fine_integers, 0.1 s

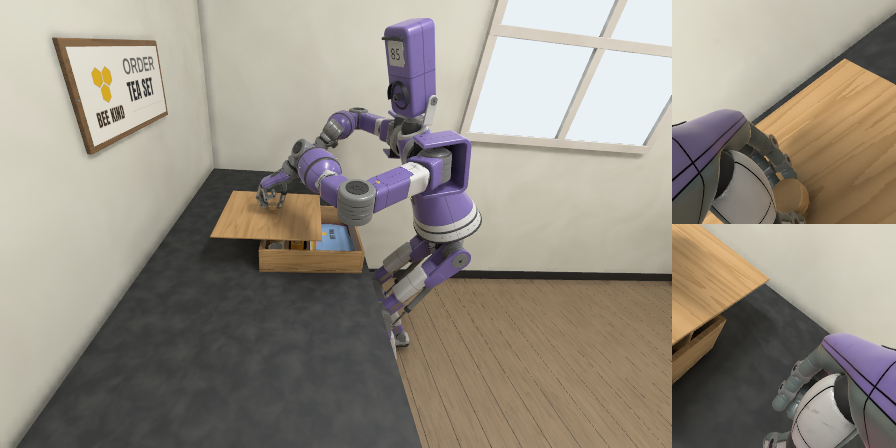R 441 -209 162, 0 -1 -100, 100 4 0, 21, tips 15 29 124, 21 65 126, 4 66 125, -12 66 121. L 557 82 162, 0 0 -100, -100 5 0, 27, tips 14 -25 124, 24 -67 126, 6 -68 126, -11 -43 56. Base. Camera 479 1060 648, -13 -86 -49, -99 10 10
44077,-20913,16243,21785,22600,-74,2132,1515,2890,12425,2114,6492,12568,405,6552,12494,-1245,6590,12115,55743,8209,16212,21644,-22748,79,2721,1446,-2534,12428,2419,-6728,12587,553,-6782,12589,-1074,-4275,5593,0,0,0

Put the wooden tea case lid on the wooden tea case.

44054,-20923,16256,21783,22592,-59,2161,1507,2900,12424,2113,6560,12556,407,6558,12491,-1244,6595,12112,55727,8189,16435,21652,-22753,94,1267,1722,-5358,11423,2140,-5100,12066,540,-5364,12060,-1077,-4278,5586,-5487,0,0
